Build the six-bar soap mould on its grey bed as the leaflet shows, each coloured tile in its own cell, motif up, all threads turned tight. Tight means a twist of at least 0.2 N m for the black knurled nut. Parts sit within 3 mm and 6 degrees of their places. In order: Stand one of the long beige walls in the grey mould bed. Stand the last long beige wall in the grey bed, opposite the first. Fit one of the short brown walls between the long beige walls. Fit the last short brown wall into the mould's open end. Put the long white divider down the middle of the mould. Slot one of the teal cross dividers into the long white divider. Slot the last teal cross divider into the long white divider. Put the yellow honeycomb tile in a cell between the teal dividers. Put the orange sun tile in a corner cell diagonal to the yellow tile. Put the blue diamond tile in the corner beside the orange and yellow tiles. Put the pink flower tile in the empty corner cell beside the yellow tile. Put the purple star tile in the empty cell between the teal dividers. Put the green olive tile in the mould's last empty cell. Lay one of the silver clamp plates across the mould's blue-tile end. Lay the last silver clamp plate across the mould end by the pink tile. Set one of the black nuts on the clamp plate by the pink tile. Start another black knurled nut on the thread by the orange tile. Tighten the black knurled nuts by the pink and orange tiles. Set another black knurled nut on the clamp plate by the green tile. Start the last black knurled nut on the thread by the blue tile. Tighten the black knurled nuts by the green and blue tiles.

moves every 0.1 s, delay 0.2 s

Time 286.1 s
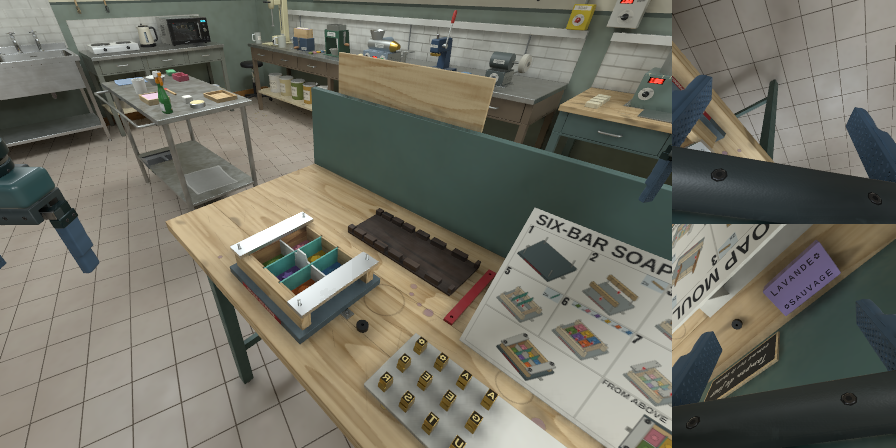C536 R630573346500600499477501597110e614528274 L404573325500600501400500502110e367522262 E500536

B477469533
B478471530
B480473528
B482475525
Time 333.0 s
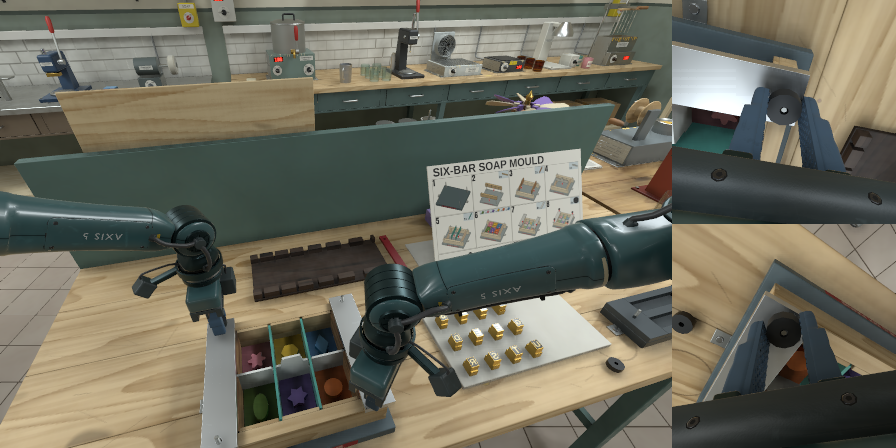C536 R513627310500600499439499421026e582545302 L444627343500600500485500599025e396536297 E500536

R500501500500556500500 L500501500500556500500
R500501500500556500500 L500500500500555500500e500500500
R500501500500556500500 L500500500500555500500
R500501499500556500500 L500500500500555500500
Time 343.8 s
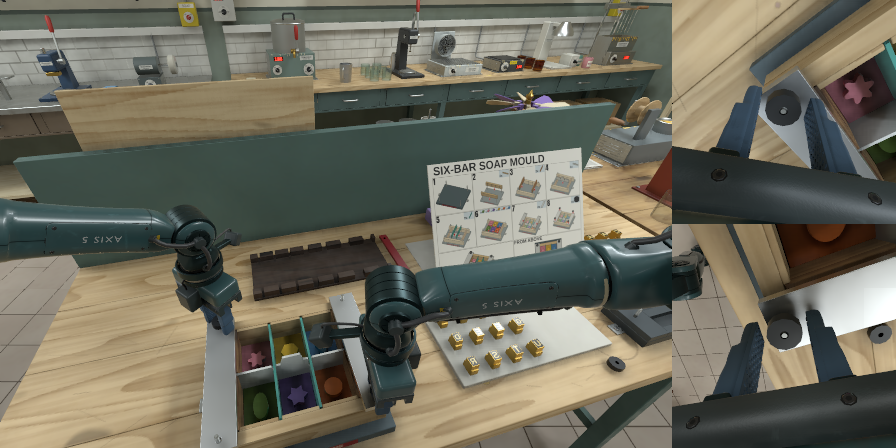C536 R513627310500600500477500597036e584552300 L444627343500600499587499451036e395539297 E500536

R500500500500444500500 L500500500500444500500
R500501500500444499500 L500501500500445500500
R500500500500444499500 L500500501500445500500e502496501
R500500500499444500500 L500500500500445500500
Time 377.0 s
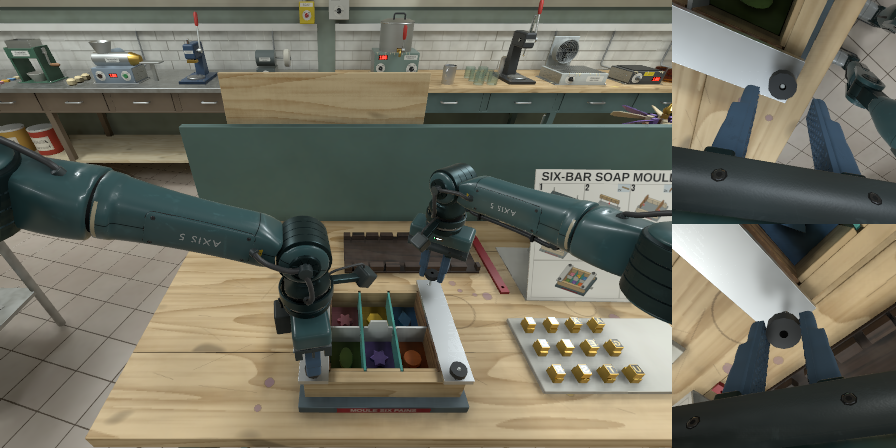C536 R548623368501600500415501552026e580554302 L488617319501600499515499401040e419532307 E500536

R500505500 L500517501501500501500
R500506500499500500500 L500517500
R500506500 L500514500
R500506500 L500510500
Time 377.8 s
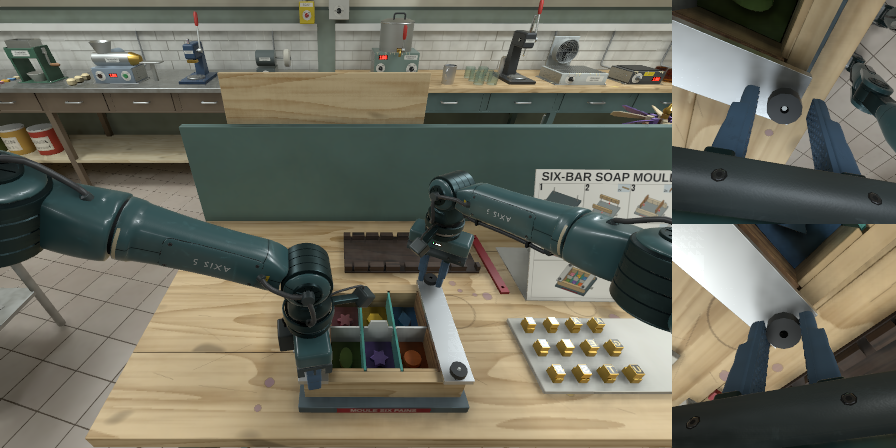C536 R548627369500600500415500552026e578556302 L487627320500600500515500401040e421538308 E500536

R500501500
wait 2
R499501500500523500500 L500500500500477500496
R500501500500546500500 L500500500500454500500e500499500
R500501500500555500500 L500500501500445500500
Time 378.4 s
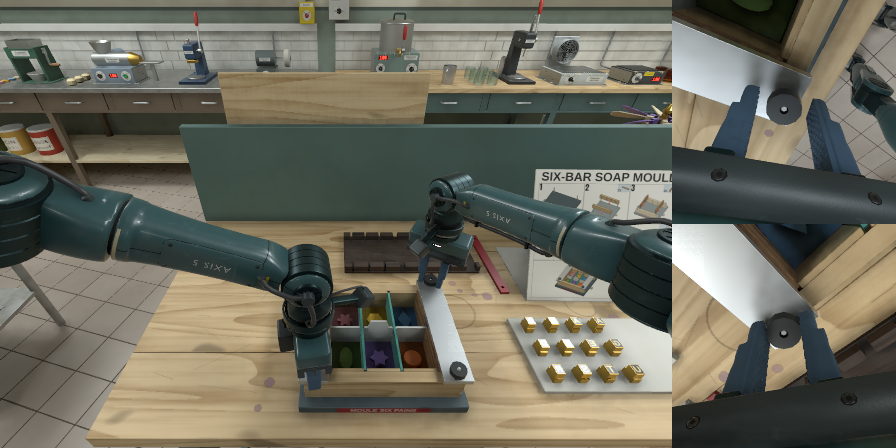C536 R548628369500600500415500552026e578557302 L487627320500600500515500401040e421538308 E500536

R500501500500555500500 L500500501500444500500
R499501500500555500500 L500500500500444500500e500499500
R499501500500556500500 L500500500500451500464
R499502500500556500500 L500501500500489500500
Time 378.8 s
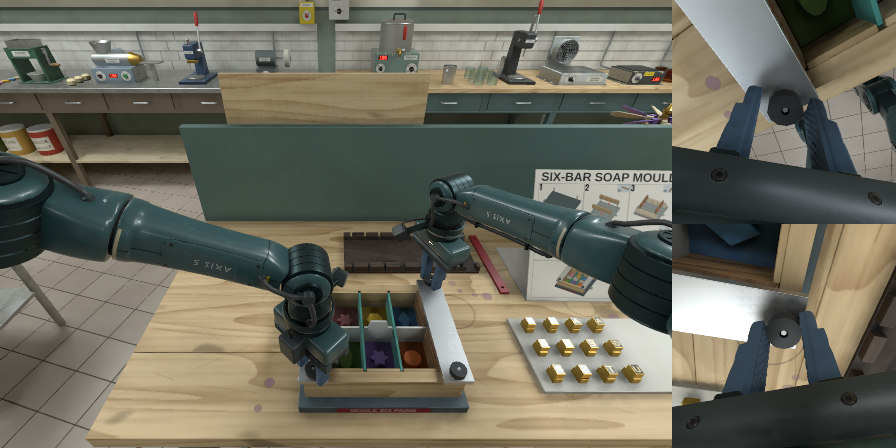C536 R548628369500600500472500596026e578557302 L487627320500600499578500437036e421539308 E500536

R499502500500556500500 L500501500500531500500
R499501500500556500500 L499502501500552500500
R499501500500556500500 L499502501500556500500e500499500
R499501500500555500500 L499502500500556500500
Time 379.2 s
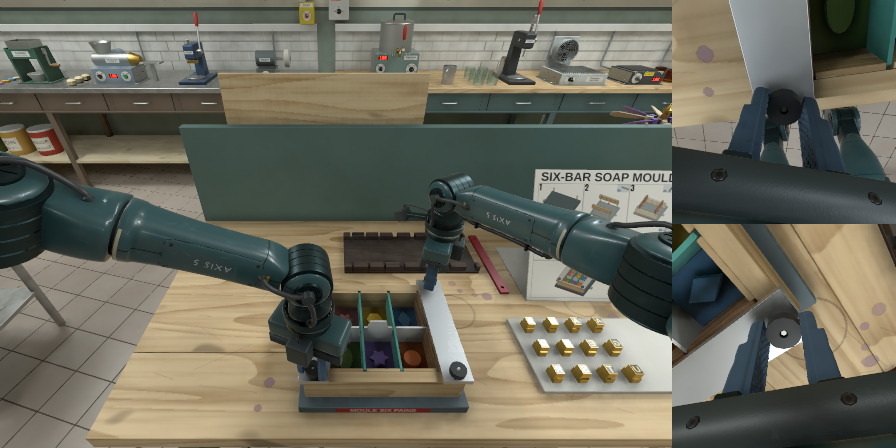C536 R548628369500600500551500586026e578558302 L487627320500600499588500453025e421539308 E500536

R499501500499555500500 L499502500500556500500
R499501500499556500500 L499502500500557500500
R499502500500556500500 L499502500500556500500
R500502500500556500500 L499502500499556500500e500500500
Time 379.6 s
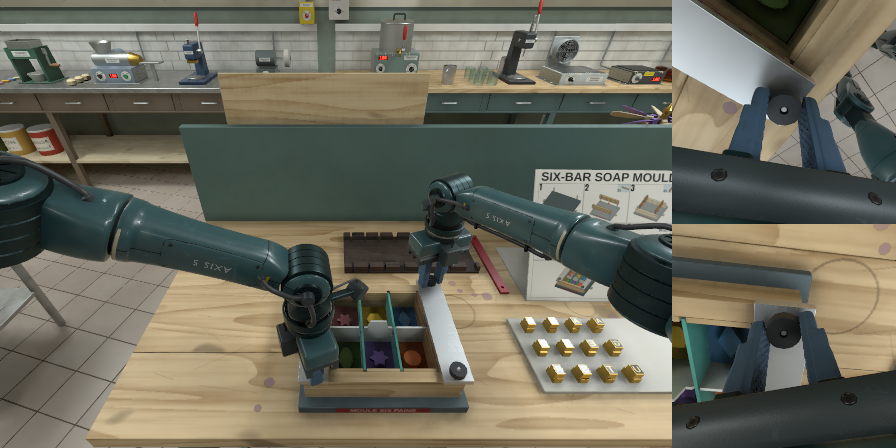C536 R548628368500600500598500520026e578558302 L487627320500600500524500403025e421538308 E500536

R500502500500556500500 L499502500499556500500
R500502500500556500500 L499502500500557500500
R500501500500556500500 L499502500500556500500
R500501500500555500500 L499502500500556500500e502499501
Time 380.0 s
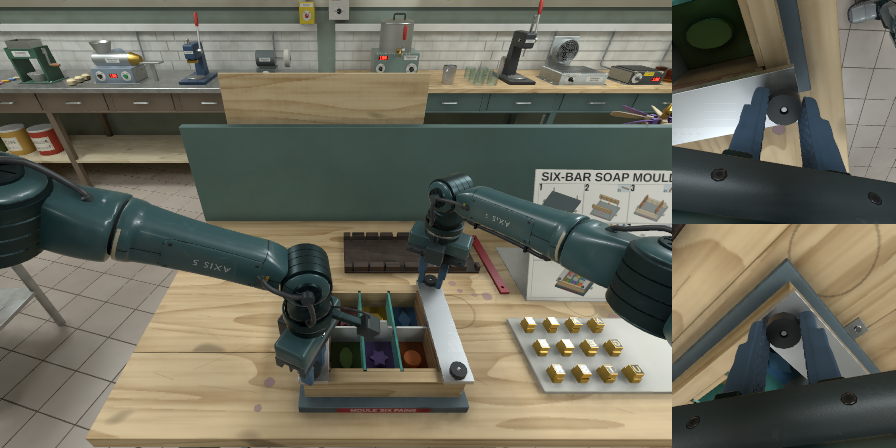C536 R548628369500600500581500442026e578559301 L488627320500600499445500416025e421538308 E500536

R500501500500556500500 L499502500500556501500
R500502500499556500500 L499502500500556501500
R500502500499556500500 L499502500500556500500
R500501500500556500500 L499502500500557500500
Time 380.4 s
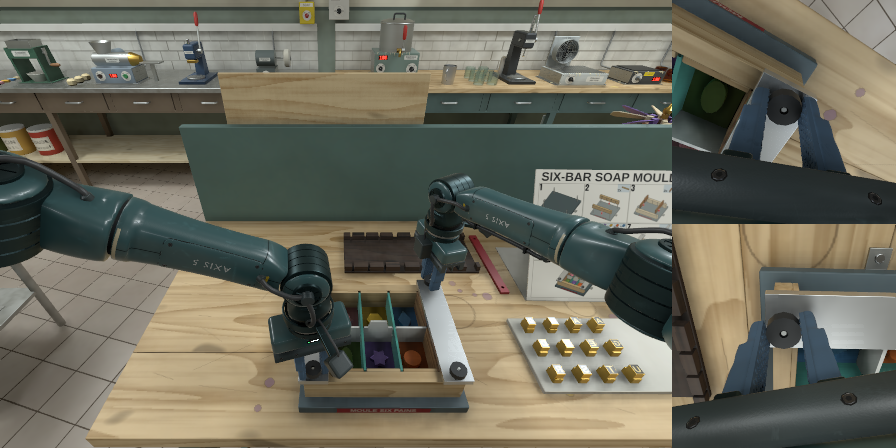C536 R548628369500600500512500401026e578560301 L488627320500600500401500484025e421538308 E500536

R500501500500552500500 L499502500500556501500
R500501500500533500500 L499502500500556501500e501498500
R500501500500512500500e500499501 L499502500500552500500
L499502500500533501500
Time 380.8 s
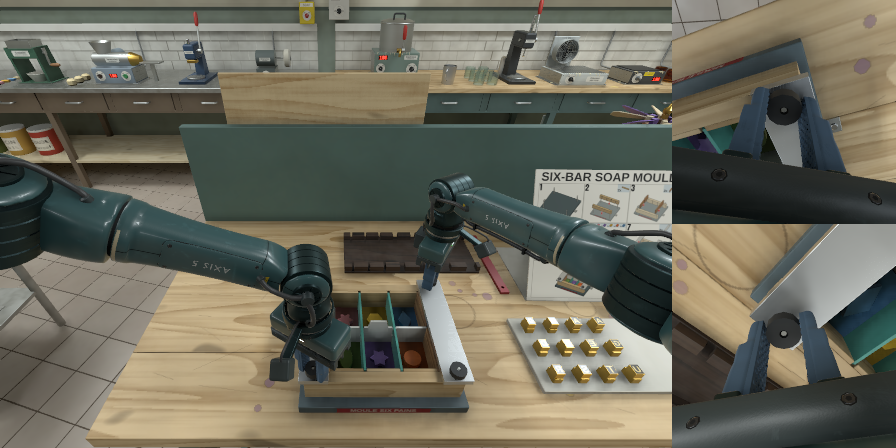C536 R548628369500600500437500423026e578560301 L488627320500600500422500562025e421539308 E500536

L499502500500513501500
hold
hold
R500501500500477500510 L499502500500477500510
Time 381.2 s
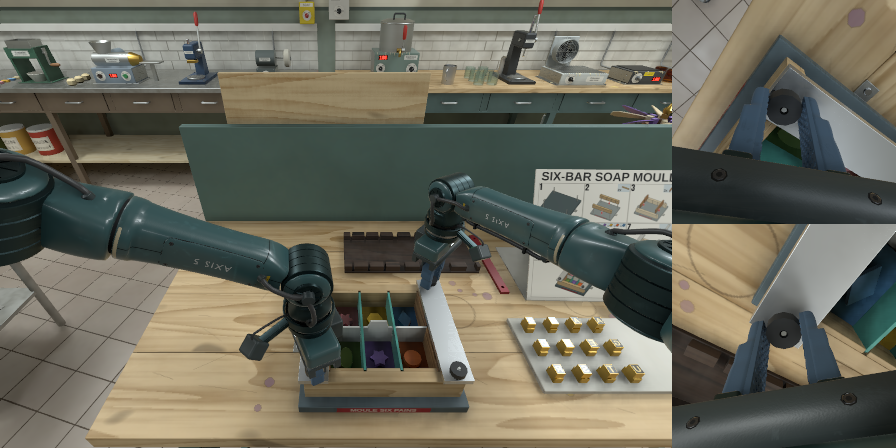C536 R548628369500600500429500430026e578560301 L488627320500600500462500592025e422538308 E500536

R500501500500454500500 L499501500500454500500
R500499501500445500500 L499501500500445500500
R500498500500445500500 L500499500500444500500
R500499500500445500500 L500499500500444500500e500498500
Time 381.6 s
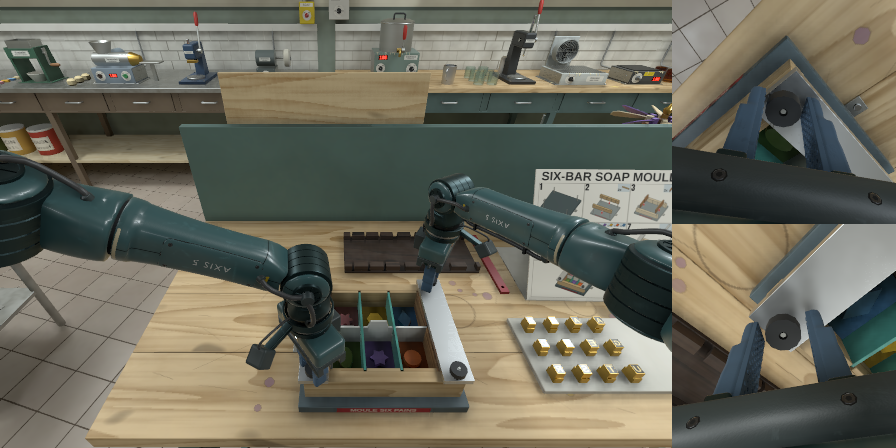C536 R548628368500600500455500411036e578560301 L487627320500600499435500576035e421538308 E500536

R500499500500445500500 L500500500500445500500
R500499500500445500500 L500500500500445500500
R500500500500444500500 L500500500500445500500
R500500500500445500500 L500500500500445500500e501497500
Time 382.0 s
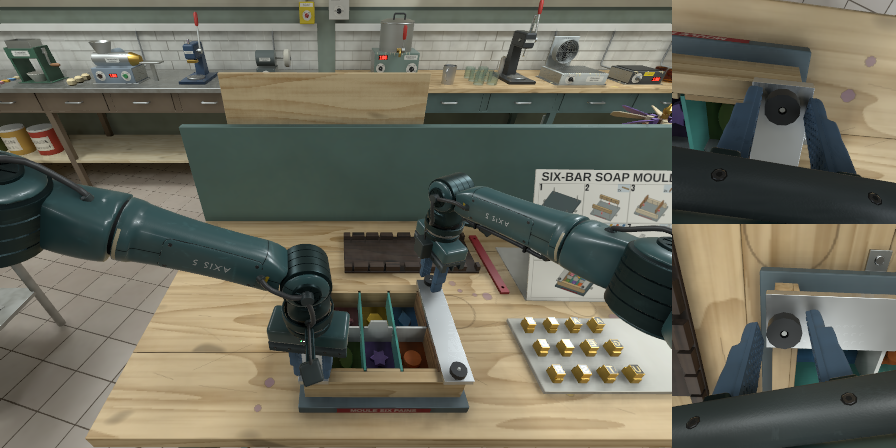C536 R548628369500600500534500406036e578559301 L487627320500600499400500504035e421538308 E500536

R500500500500445500500 L500500500500445500500
R500500500500445501500 L501500500500445500500
R500500500500445501500 L500500500500445500500
R500500500500445500500 L500500500500445500500
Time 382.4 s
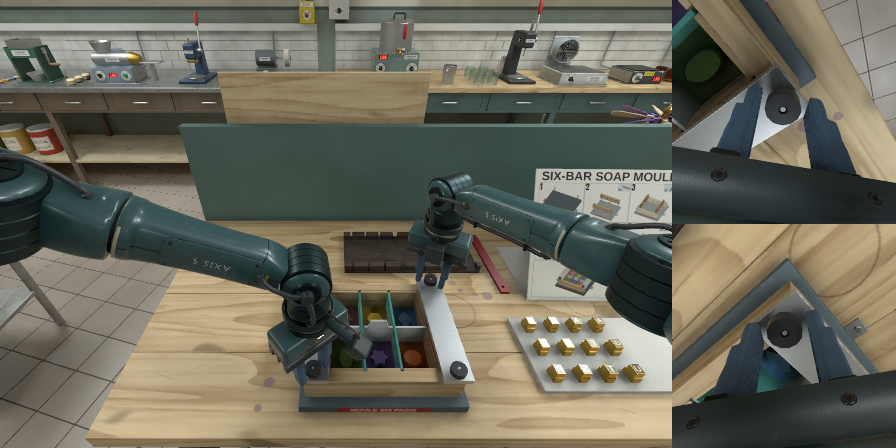C536 R548627368501600500592499461036e578558302 L487627320500600499429499430035e422537308 E500536

R500500500501445500500 L500500500500444500500
R500500500501445500500 L500500500500445500500e500498500
R501500500500445500500 L500500500500445500500
R500500501500445500500 L500500500501445500500
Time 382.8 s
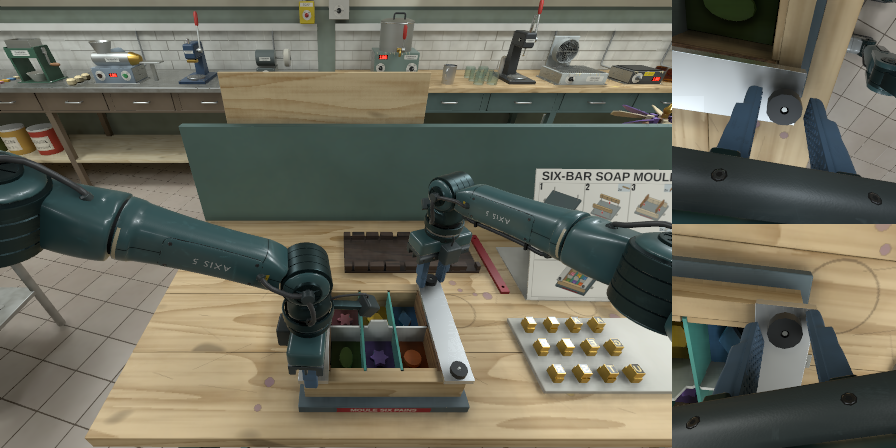C536 R548627368500600500591500540036e578558302 L487627320500600499503499400035e421538308 E500536

R500501501500445500500 L500500500500445501500
R500500500500445500500 L500500500500445500500e502498501
R500500500500445500500 L500500500500445500500
R500500500500445500500 L500500500500445500500
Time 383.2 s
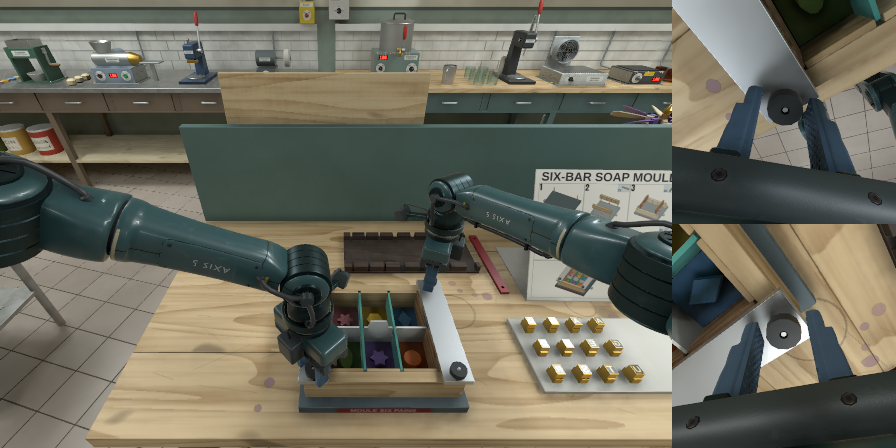C536 R548628369500600500533500594036e578557302 L487627320500600499575500434035e421538308 E500536

R500500500500445500500 L500500500500445500500
R500500500500445500500 L500500500500445500500
R500500500500445500500 L500500500500445500500e501497500
R500500500500445500500 L500500500500445500500
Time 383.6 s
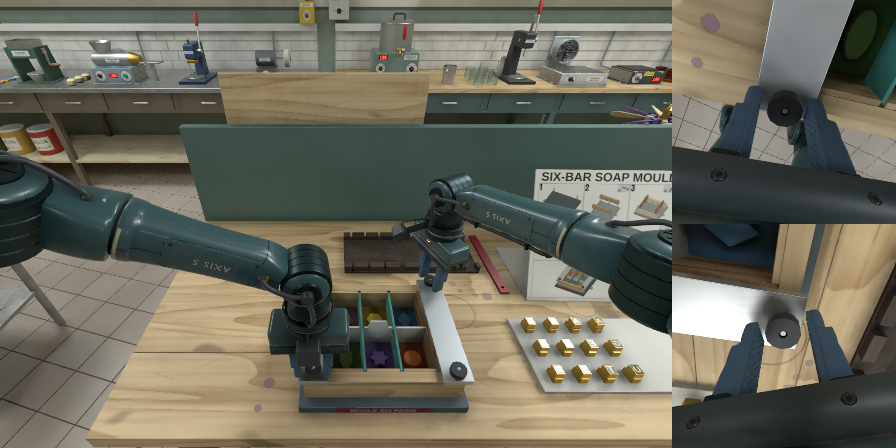C536 R548628369500600500454500589036e578557302 L487627320500600499600500510035e421538308 E500536

R500500500500445500500 L500500500500445500500
R500499500500445500500 L500500500500445500500
R500500500500452500464 L500500500500452500464
R500500500500490500500 L500500500500490500500
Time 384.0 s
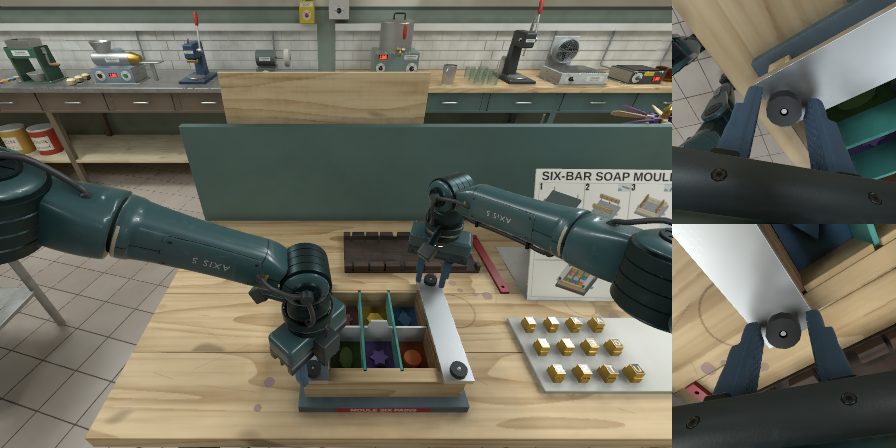C536 R548628369500600500404500527036e578557302 L487627320500600499561500579035e421537308 E500536

R500500500500531500500 L500500500500531501500
R500500500500551500500 L500500500500551501500e502498501
R500500500499555500500 L500500500500555500500
R499500500499556500500 L500500500499556500500
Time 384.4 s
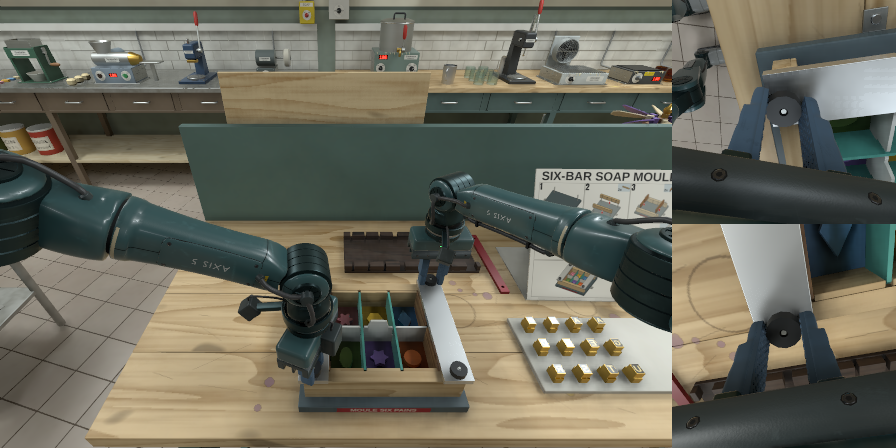C536 R548627369500600500401500510026e578556302 L487627320500600500547500588026e421538308 E500536

R499500500500556500500 L500500500499556500500
R499500500500555500500 L500500500500556500500
R499500500500555500500 L500500500500555500500e501497500
R499500500500555500500 L499500500500555500500
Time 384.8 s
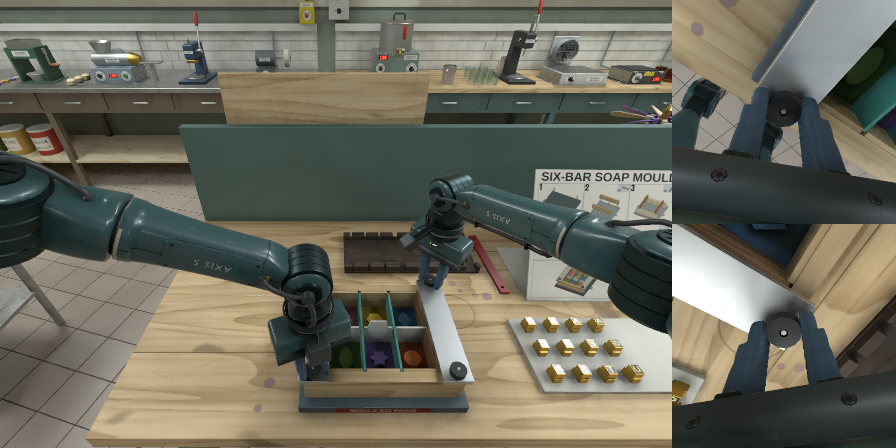C536 R548628369500600500440500580026e578557302 L487627320500600499597500526025e421538308 E500536

R499500500500555500500 L499500500500555500500
R499500500500555500500 L499500500500555500500
R499500500500555500500 L499500500500555500500
R499500501500555500500 L499500500500555500500e500498500
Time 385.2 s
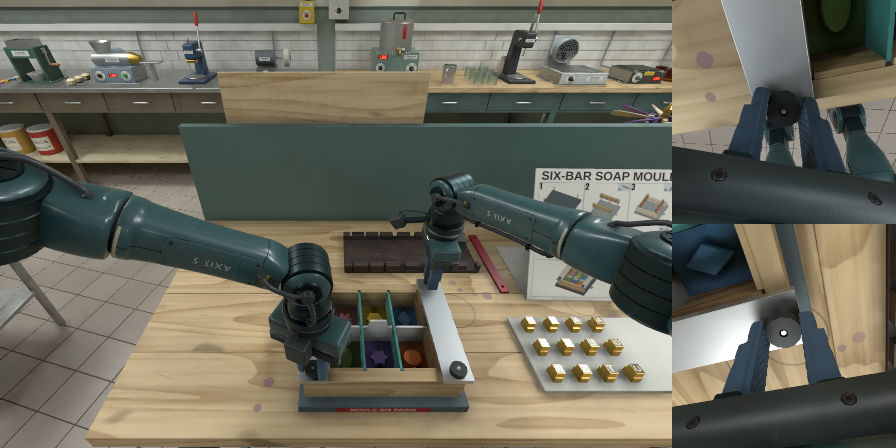C536 R548627368500600500517500599026e578557302 L487627320500600500585500447025e421538308 E500536

R499500501500555500500 L499500500500555500500
R499500501500555500500 L498500500500555500500
R499500501500556500500 L498500500500555500500
R499500501500555500500 L498500500500555501500
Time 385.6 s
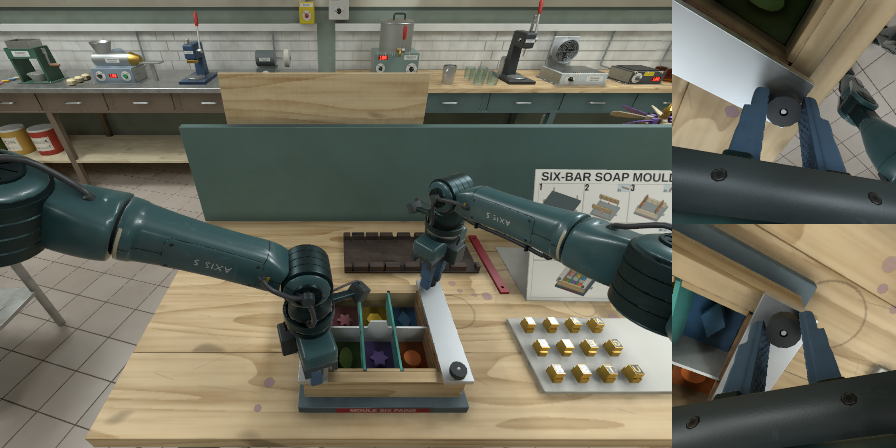C536 R548628368500600500583500556026e578558302 L488628320500600500520500402025e422538308 E500536

R499500501500555500500 L498500501500555501500
R500500501500556500500 L498500501500555501500e500498500
R500500501500555500500 L498500501500555500500
R500500501500555500500 L499500501500556501500
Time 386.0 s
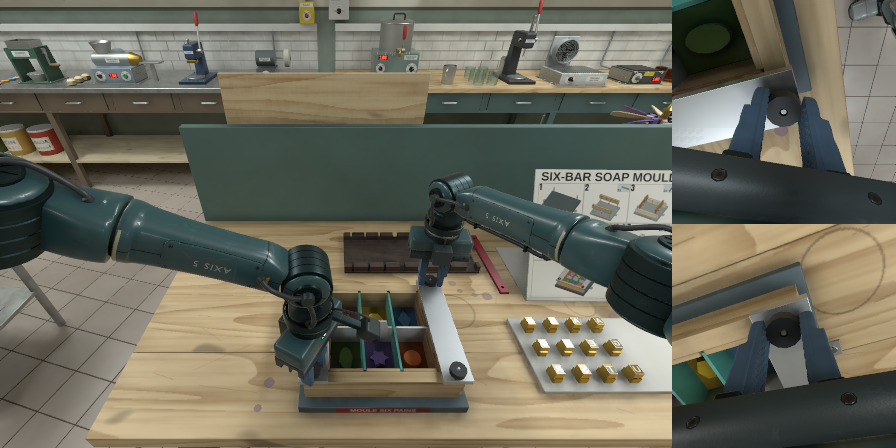C536 R548628368500600500597500477026e578559301 L488628319500600500442500418025e421539308 E500536

R500500501500555500500 L499500501500555501500
R500500501500556500500 L499500501500555500500e501497500
R500500501500555500500 L499500501500555500500
R500500501500555500500 L499500501500555500500
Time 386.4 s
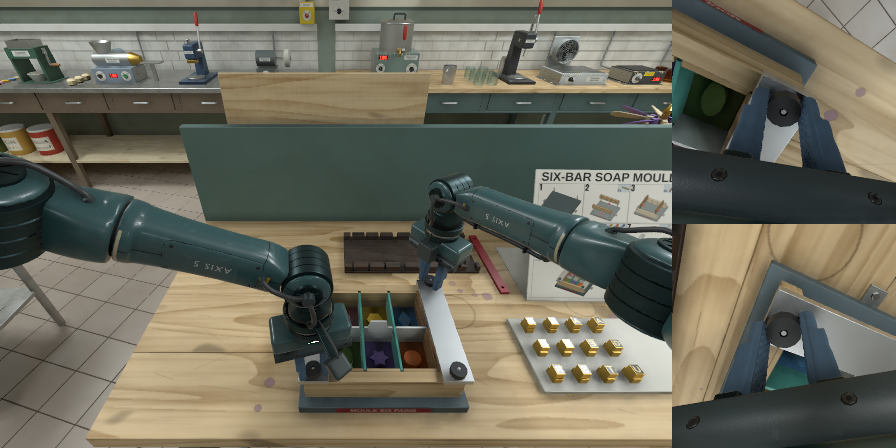C536 R548628368500600500550500413026e578559301 L488628319500600499401500486025e421539308 E500536

R500500500500555500500 L499500501500555500500
R500500500500556500500 L500500501500556500500
R500500500500552500500 L500500501500552500500
R500500500500532500500 L500500501500532500500
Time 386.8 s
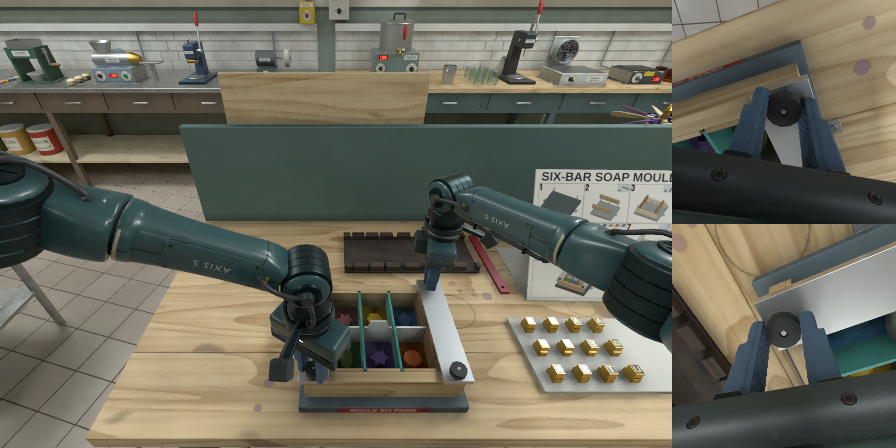C536 R548628369500600500471500404026e578560301 L487627319500600499422501563025e421538308 E500536

R500500500500511500500 L500500501500511500500
R500500500500502500500 L500500501500502500500
hold
hold
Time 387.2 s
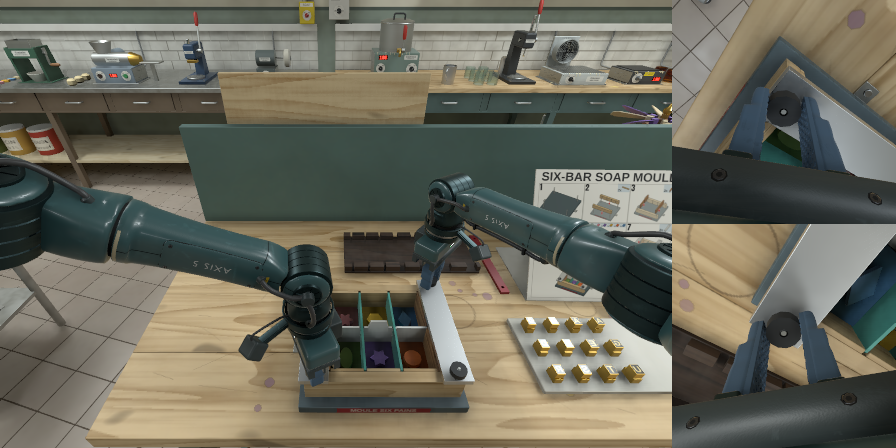C536 R548628369500600500429500429026e578561301 L487628319500600499461501592025e421539308 E500536

R500500500500477500510 L500500501500477500510e502497501
R500500500500454500500 L500500501500454500500
R500500500500445500500 L500500501500444500500
R500500500500445500500 L500500499500444500500
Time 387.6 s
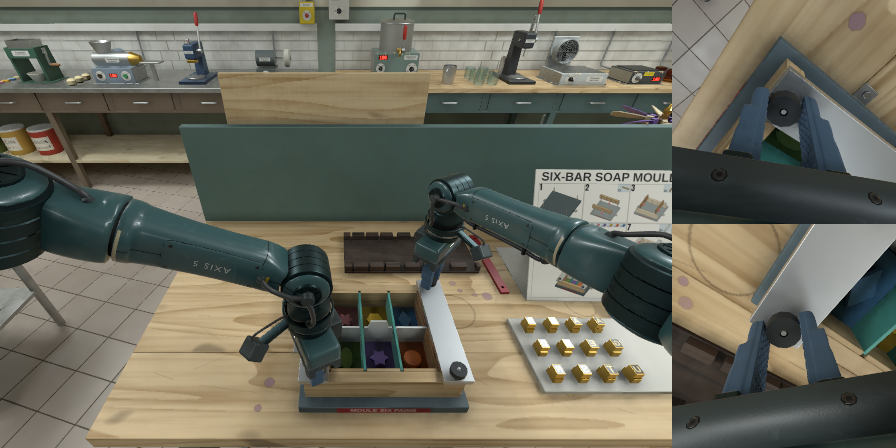C536 R548628369500600500438500421027e578561301 L487628320500600499451501587026e421538308 E500536

R500500500500445500500 L500500499500445500500
R500500500500446500500 L500500499500445500500e501497500
R500500500500445500500 L500500500500445500500
R500500500500445500500 L501500500500445500500
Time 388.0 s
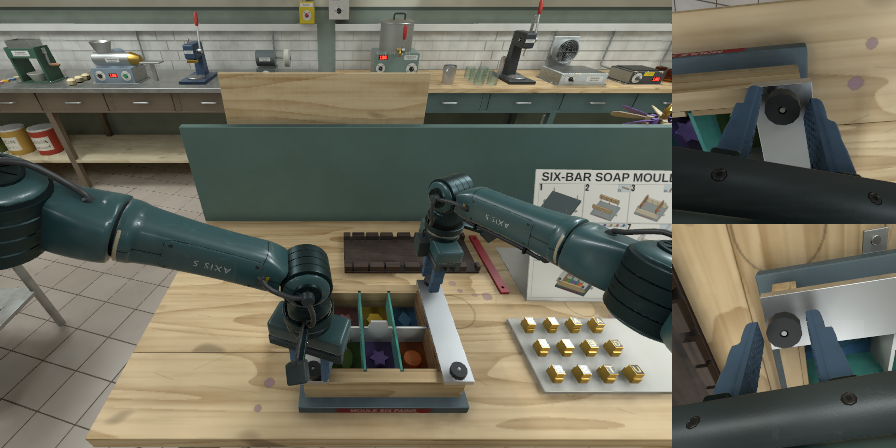C536 R548628369500600500515500401036e578560301 L487628320500600499403500523035e421539308 E500536

R500500500500445500500 L500500500500445500500
R500500500500445500500 L500500500500445500500
R500500500500444500500 L500500500500445500500
R500500500500445501500 L500500500500445500500e500498500
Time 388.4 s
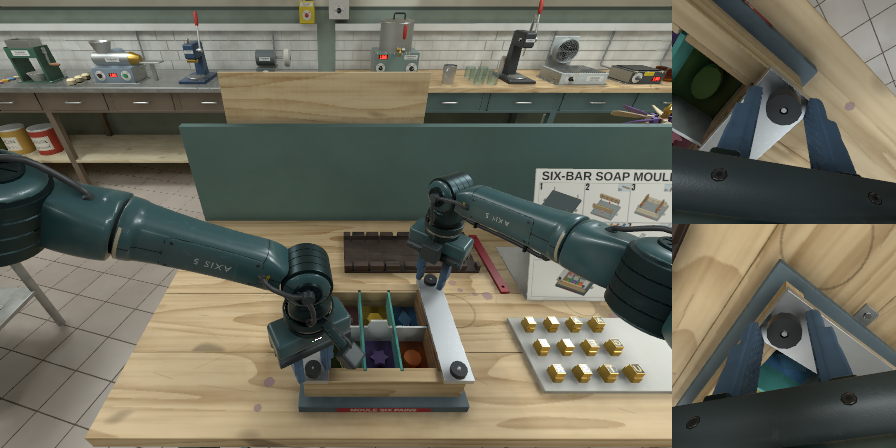C536 R548628368500600500582499443036e578559301 L487627320500600499416499445035e421538308 E500536

R500500500500445501500 L500500500500445500500
R500500500500444500500 L500500500501444500500
R500500500501445500500 L500500500500445500500
R500499500501446500500 L500500500500445500500e500498500
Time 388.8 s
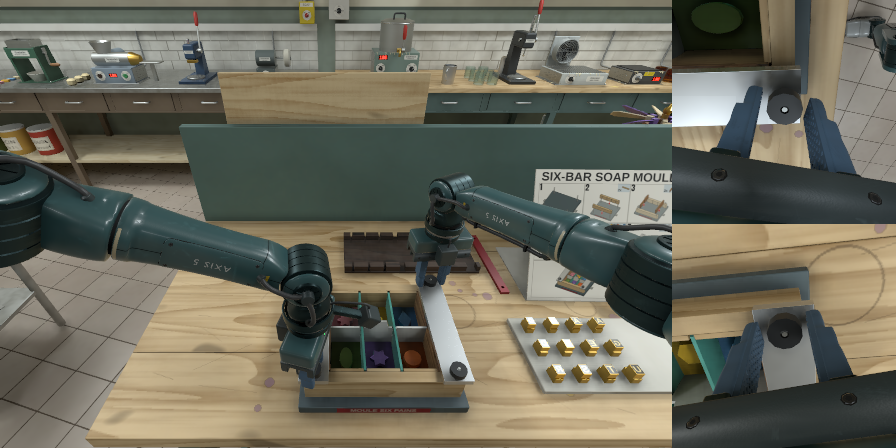C536 R548628368500600499598500521036e578559301 L487628320500600499482499402035e421538308 E500536

R500500500500445500500 L500500500500445500500
R500500500500445500500 L500500500500445500500
R500500500500445500500 L500500500500445500500
R500500500500445500500 L500500500500445500500e501497500
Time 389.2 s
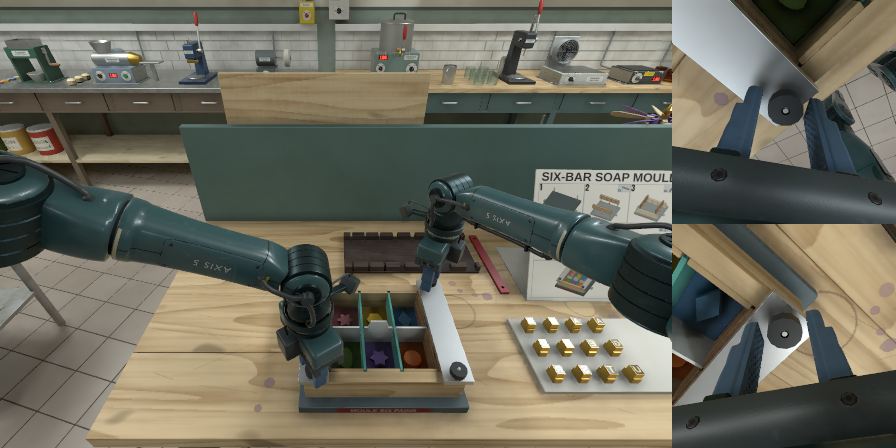C536 R548628368500600500552500586036e578558302 L487628320500600499560499420035e421538308 E500536

R500500500500445500500 L500500500500445500500
R500500500500444500500 L500500500500445501500
R500500501500444500500 L500500500500444501500
R500500500500445500500 L500500500500444500500
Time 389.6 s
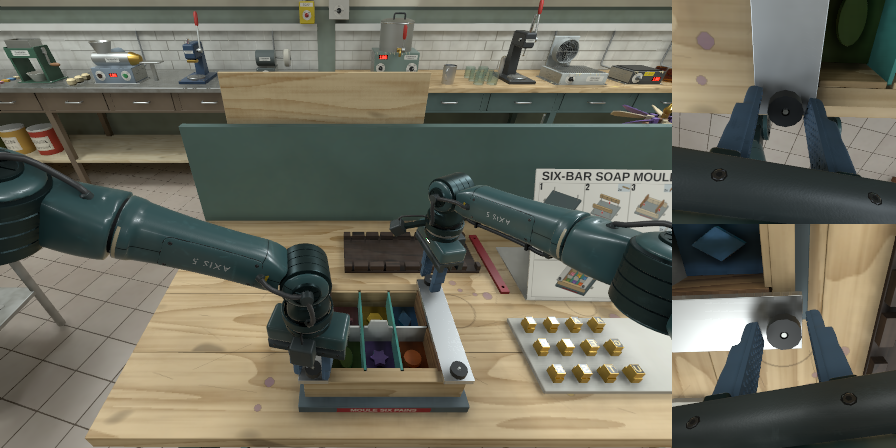C536 R548628368500600500473500596036e578557302 L487627320500600499599500489035e421537308 E500536

R500500500500445500500 L500500500500445500500
R500500500500445500500 L500500500500445500500
R500500500500445500500 L500500500500445500500e502497501
R500500500500453500464 L500500500500453500464
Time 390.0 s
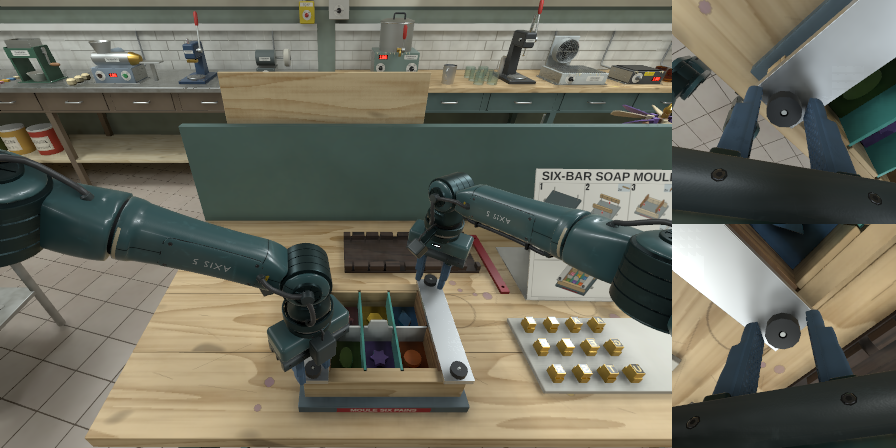C536 R548628369500600500411500546036e578557302 L487627320500600499576501565035e421538308 E500536

R500500500500490500500 L500500500500490500500
R500500500500531500500 L500500500500531500500
R500500500500551500500 L500500500500552500500
R500500500500555500500 L500500500500555500500
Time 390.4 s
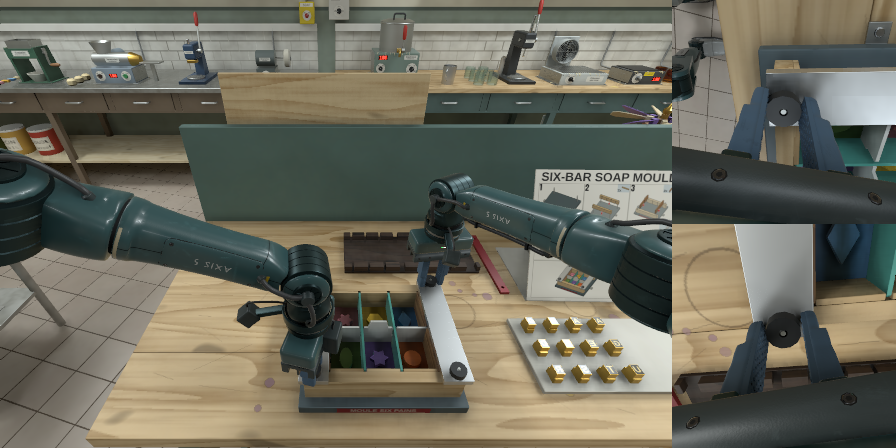C536 R548628369500600500400500493026e578557302 L487628320500600499531501595026e422538308 E500536

R499500500500555500500 L500500500500555500500
R499500500500555500500 L500500500500555500500e501497500
R499500500499556500500 L500500500500556500500
R499500500499556500500 L500500500500556500500
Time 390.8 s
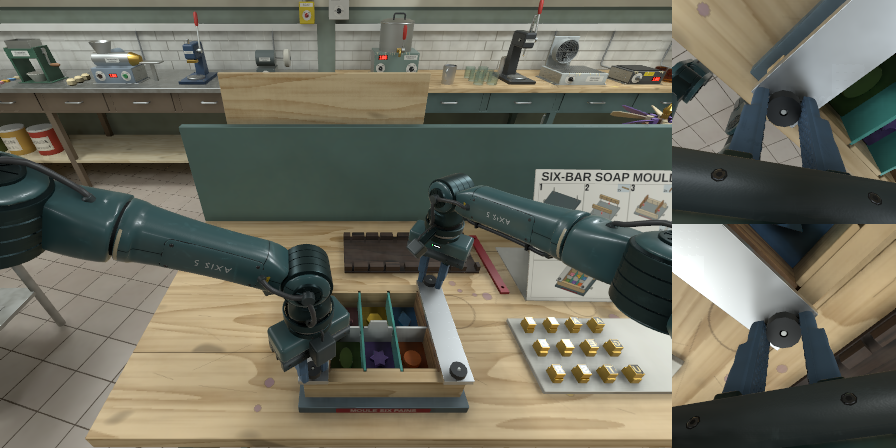C536 R548628369500600500424500565026e578557302 L487628320500600499589500546025e421539308 E500536

R499500500500555500500 L499500500500555500500
R499500500500554500500 L499500500500555500500
R499500500500555500500 L499500500500555500500
R499500500500555500500 L499500500500555500500e500499500
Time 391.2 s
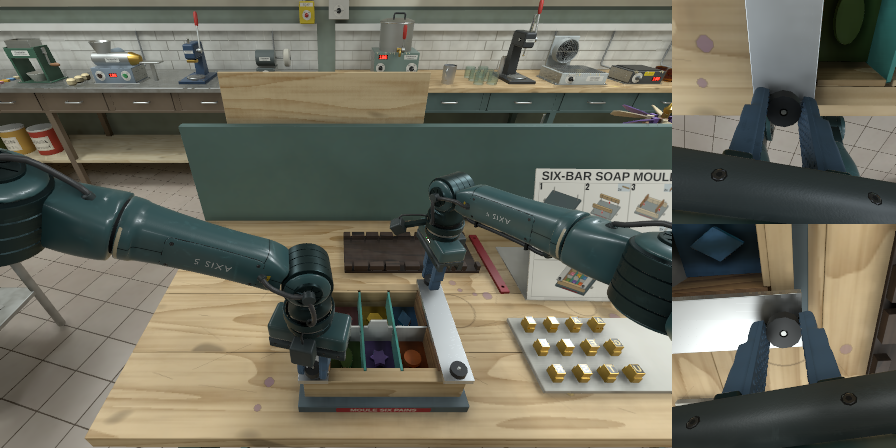C536 R548628368500600500496500600026e578558302 L488627320500600500594500466025e422538308 E500536

R499500501500556500500 L499500500500555500500
R499500501500556500500 L499500500499555500500
R499500501500555500500 L498500500499555500500
R499500501500555500500 L498500500500555500500e500498500
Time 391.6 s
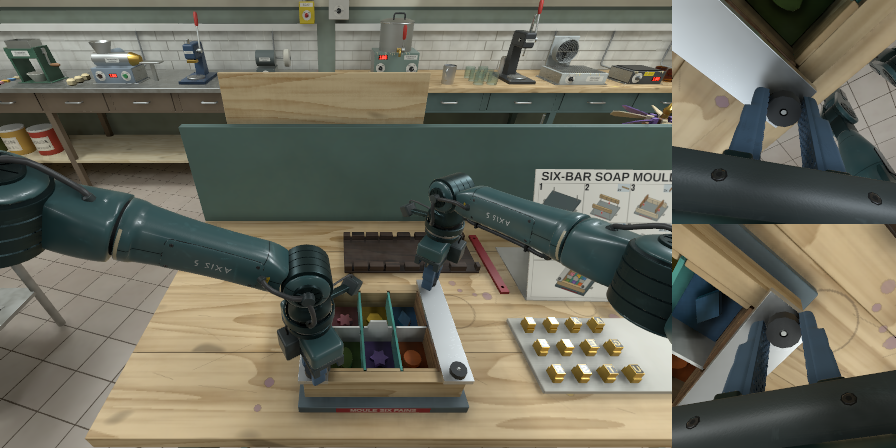C536 R548628368500600500570500571026e578558302 L488628320500600500540500408025e421538308 E500536

R499500501500555500500 L498500500500555501500
R500500501500555500500 L498500501500556501500
R500500501500555500500 L498500501500555500500
R500500501500555500500e500498501 L499500501500555500500
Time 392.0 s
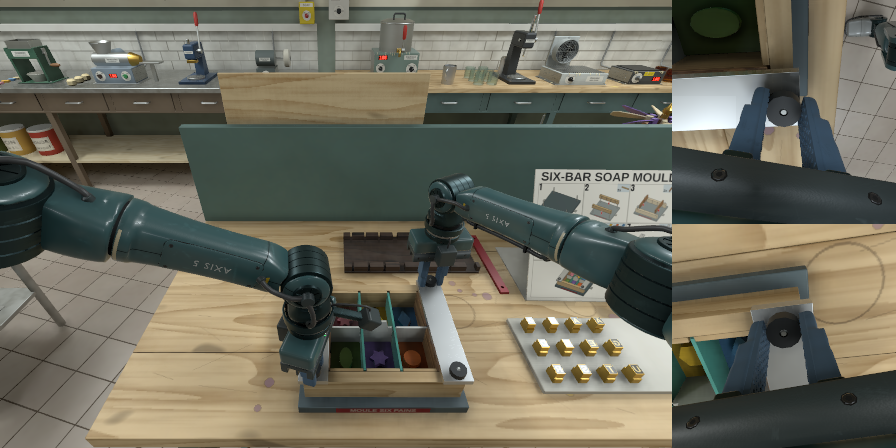C536 R548628368500600500600500497026e578559301 L488628320500600500460500408025e421538308 E500536

R500500501500555500500 L499500501500555501500
R500500501500556500500 L499500501500555501500
R500500501499556500500 L499500501500555500500e501497500
R500500501499555500500 L499500501500556500500
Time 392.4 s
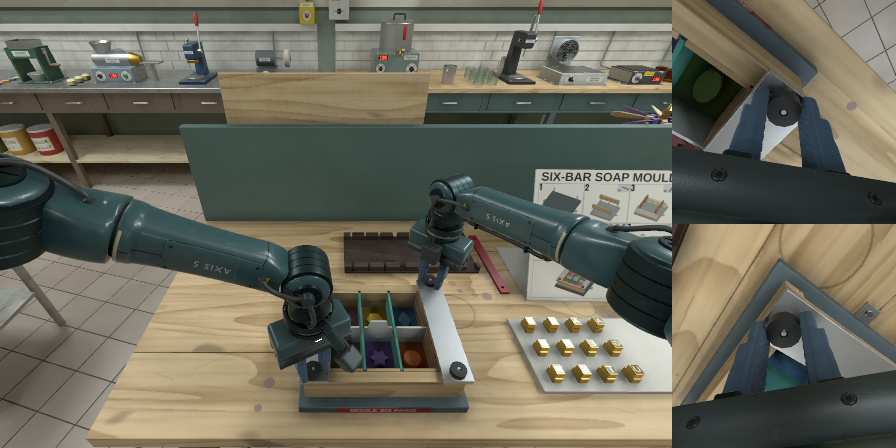C536 R548628368500600500567500426026e578559301 L488628319500600499406500466025e421539308 E500536

R500500501500555500500 L499500501500555500500
R500500500500555499500 L499500501500555500500
R500500500499556500500 L500500501500555500500
R500500500499552500500 L500500501500552500500
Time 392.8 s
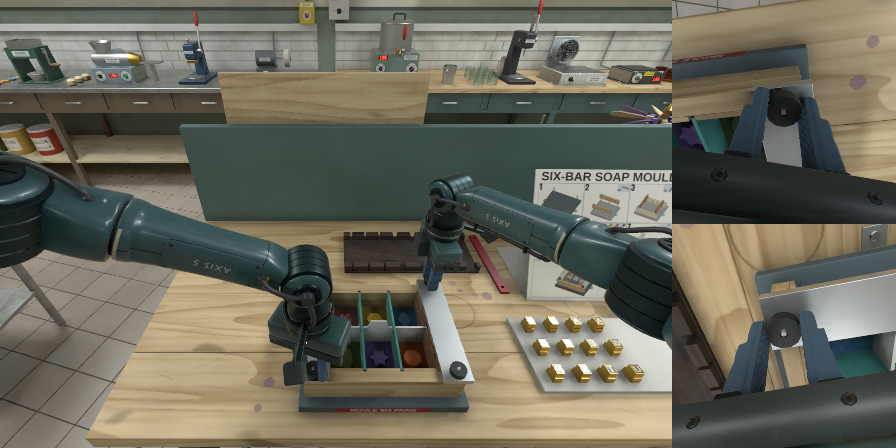C536 R548628369500600500491500400026e578559301 L487628319500600499411501546025e421538308 E500536

R500500500500533500500 L500500501500533500500
L500500501500512500500
Le502496501
hold
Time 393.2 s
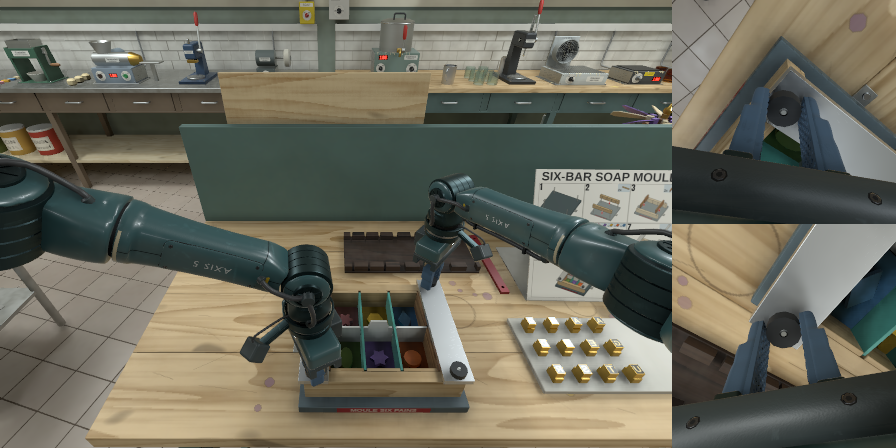C536 R548628369500600500430500429026e578560301 L487628319500600499460501592025e421539308 E500536

hold
R500500500500477500510 L500500501500477500511
R500500500500455500500 L500500501500454500500
R500500500500446500500 L500500500500445500500
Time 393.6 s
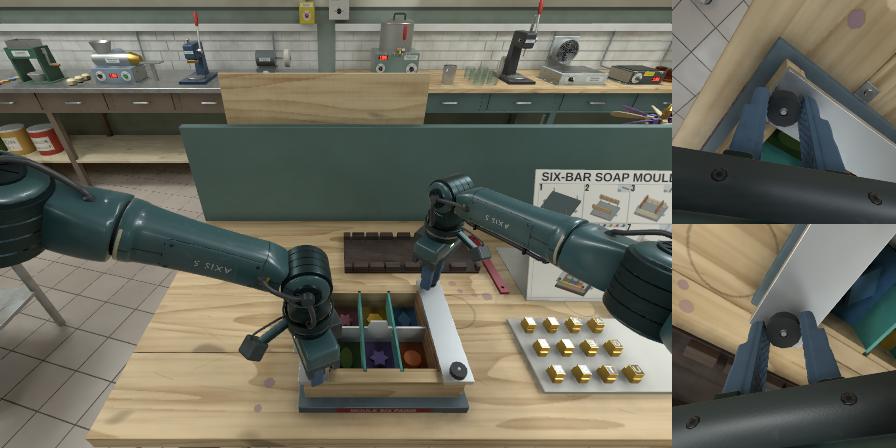C536 R548628369500600500429500430026e578560301 L487628319500600499462501592025e422538308 E500536

R500500500500445500500 L500500499500445500500
R500500500500444500500 L500500499500445500500e501497500
R500500500500445500500 L500501500500445500500
R500500500501445500500 L501500500500445500500
